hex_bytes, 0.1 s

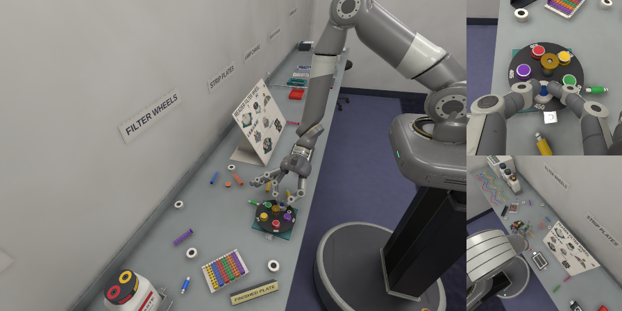R 125 679 568, -44 65 -62, -84 -6 53, 7, tips 0 -17 176, 30 125 157, 0 14 178, -30 125 157. Camera 744, -6 62 78, 100 9 0

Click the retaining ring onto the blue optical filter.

7E37FC81A800800800F43800800800800800800800800800800800800
